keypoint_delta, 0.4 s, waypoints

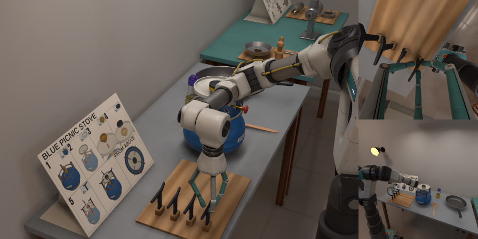R 101 986 1076, 0 100 0, 91 0 -42, 21, tips 0 -17 199, 15 8 199, -14 8 199. Base. Camera 1089, 1 53 85, 100 -1 0

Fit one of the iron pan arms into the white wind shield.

R500502501508500496494501502t500505500i496498500m504497500 B500500500
